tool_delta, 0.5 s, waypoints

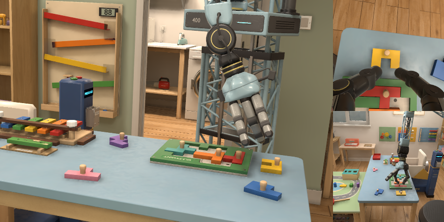R 272 294 1125, 43 88 -19, -23 -9 -97, 23, tips 0 -24 176, 30 124 157, 0 22 178, -30 124 157. Camera 388, 1 21 98, 100 -6 0

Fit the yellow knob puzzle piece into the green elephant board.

R539495531493499512499t500500500i500500500m500500500r500500500
